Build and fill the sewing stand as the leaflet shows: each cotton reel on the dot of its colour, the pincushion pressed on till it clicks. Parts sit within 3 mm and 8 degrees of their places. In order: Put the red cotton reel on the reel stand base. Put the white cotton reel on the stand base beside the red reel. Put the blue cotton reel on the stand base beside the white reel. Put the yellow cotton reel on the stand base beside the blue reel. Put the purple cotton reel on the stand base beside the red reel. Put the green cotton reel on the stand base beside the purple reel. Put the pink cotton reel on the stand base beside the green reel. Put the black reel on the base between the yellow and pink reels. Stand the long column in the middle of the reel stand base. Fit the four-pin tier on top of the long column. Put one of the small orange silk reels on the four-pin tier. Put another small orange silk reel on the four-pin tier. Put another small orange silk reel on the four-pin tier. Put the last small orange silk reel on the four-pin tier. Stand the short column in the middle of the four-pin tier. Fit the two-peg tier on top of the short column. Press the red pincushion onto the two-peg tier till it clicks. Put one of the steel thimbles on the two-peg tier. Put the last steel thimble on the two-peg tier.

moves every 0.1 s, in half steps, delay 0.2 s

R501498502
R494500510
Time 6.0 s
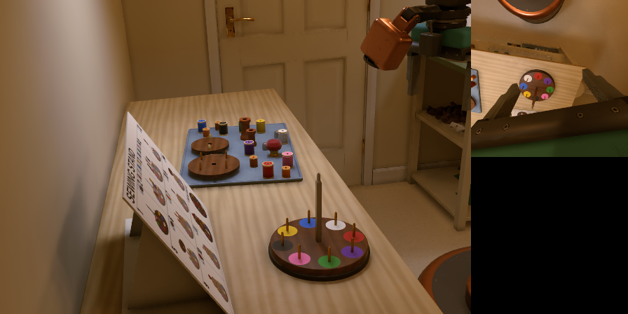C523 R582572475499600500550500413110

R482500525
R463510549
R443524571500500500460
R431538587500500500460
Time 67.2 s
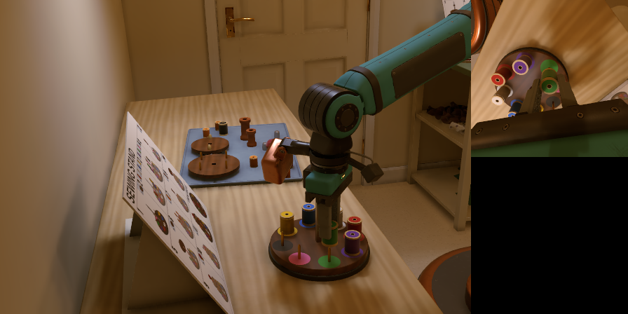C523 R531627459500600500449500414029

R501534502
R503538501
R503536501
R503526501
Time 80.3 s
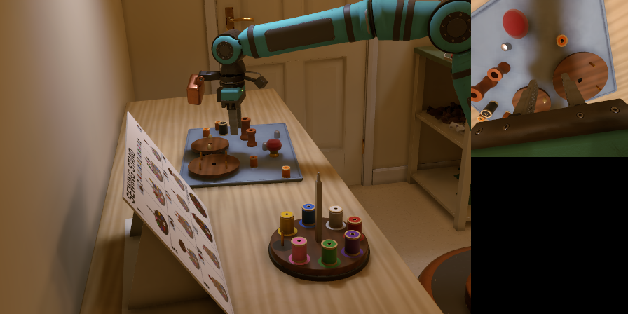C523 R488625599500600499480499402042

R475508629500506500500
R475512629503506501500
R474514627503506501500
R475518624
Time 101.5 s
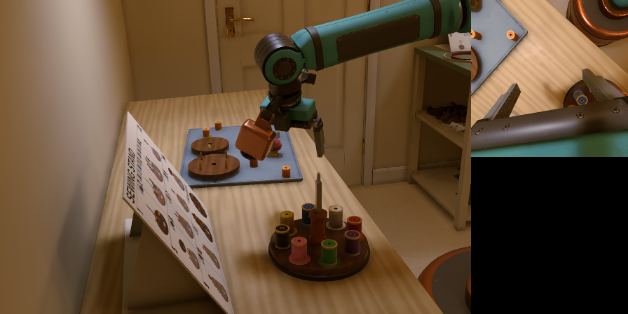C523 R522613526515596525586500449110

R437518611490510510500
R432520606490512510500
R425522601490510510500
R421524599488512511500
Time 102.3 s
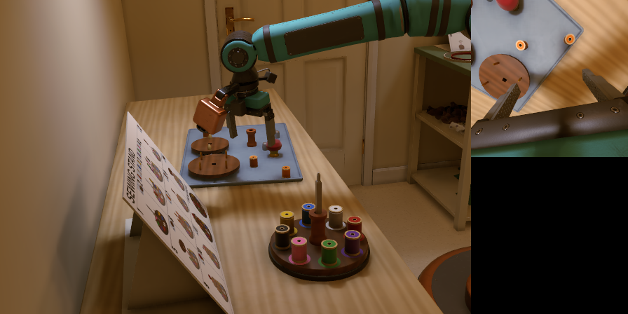C523 R497620563507599509578500437110

R402538572490510512500
R408542562493508508500
R428542543495504507500
R453536527
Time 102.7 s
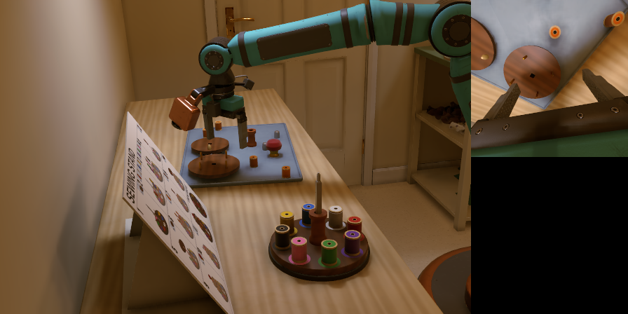C523 R480626576501600502573500432110

R479522511499500503500
R493508504
hold
hold
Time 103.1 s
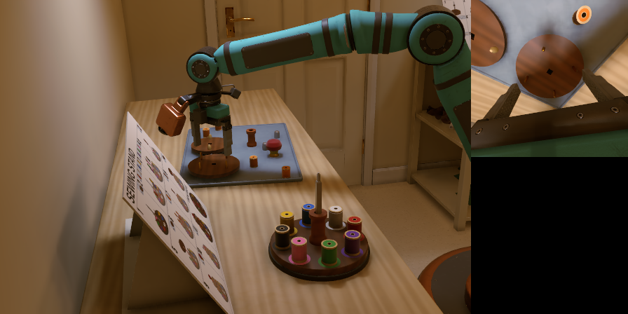C523 R471632581499600500572500431110

hold
R504500498
R504510498
R505522497502500499500
R505532497
R504536498
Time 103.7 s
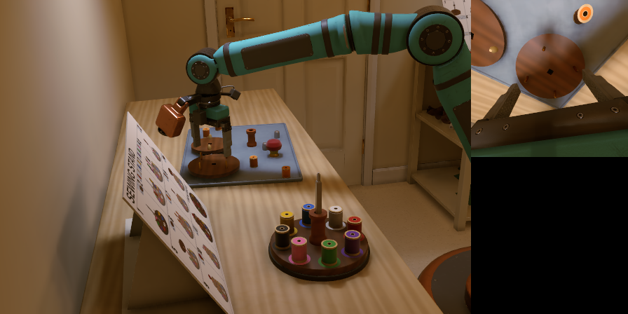C523 R471633581499600500572501431110

R502530499
R502520499
R504510498
R504502500500500500485
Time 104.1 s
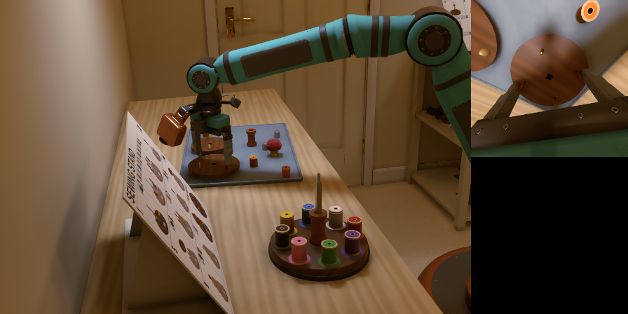C523 R471639581500600501572501431110

hold
hold
hold
R502494499
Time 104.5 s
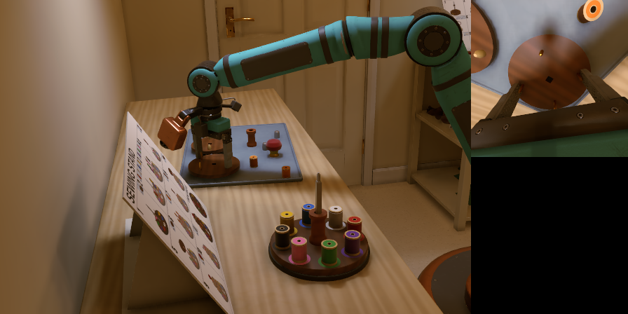C523 R472641581500600501572501431104

R503478496
R507458487
R521438464
R537430437
R548430416500498500500
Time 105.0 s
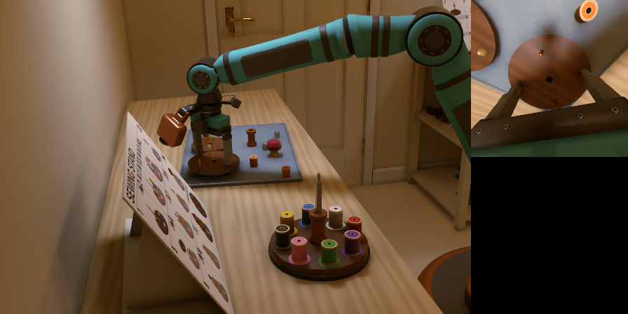C523 R472637580500600501572501431104

R556432405500496500500
R556438400
R558442397500496500500
R558444397
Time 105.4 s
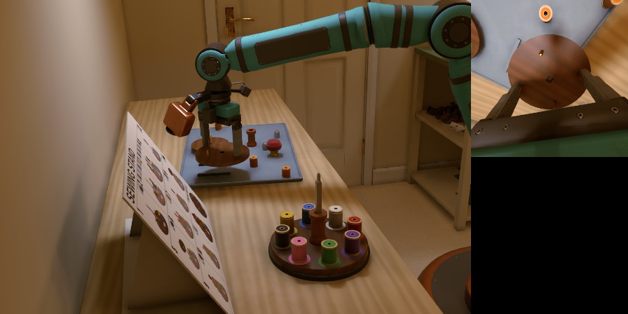C523 R480626566500600501573501432104

R560446396498496501500
R560448396498496501500
R559450394497496499500
R561452393499496498500
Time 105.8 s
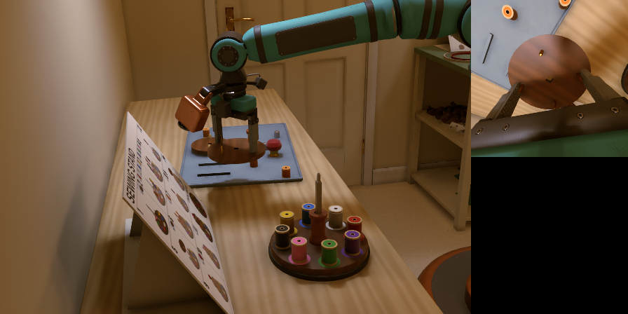C523 R490617548499600501575501433104

R561454393
R561454393500496500500
R561456393
R560458391498496501500
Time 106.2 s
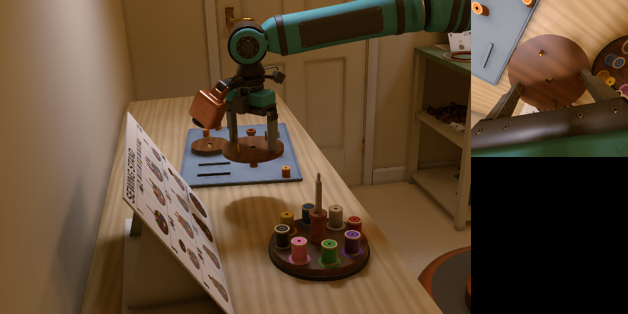C523 R500609529500600501576501435104

R562460390497496499500
R562462390
R562464390499496498500
R562466390
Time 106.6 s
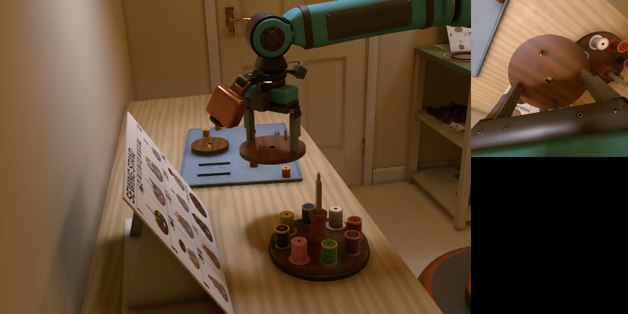C523 R510603511500600501578501437104

R562470390500496500500
R562476390
R558486397
R545500419497498499500
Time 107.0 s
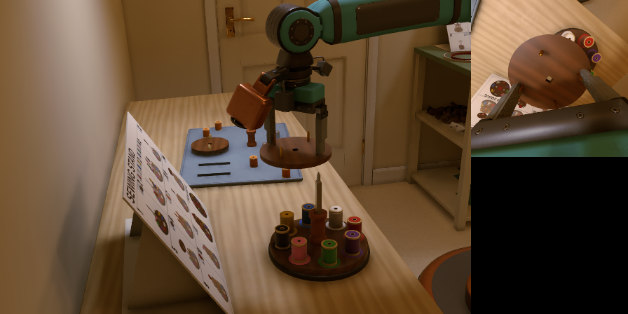C523 R521597492500600501579501439104

R533510446
R515512474
hold
hold
